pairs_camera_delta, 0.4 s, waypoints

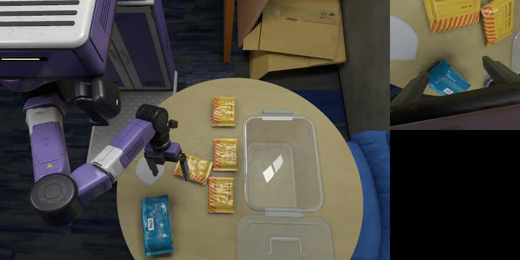R -85 156 1098, 16 74 65, 94 9 -34, 110. Camera 1209, -6 -38 -92

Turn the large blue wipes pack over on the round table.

position x=-64 y=+138 z=-7 rotation rx=-11.5 ry=-19.1 rz=-11.7
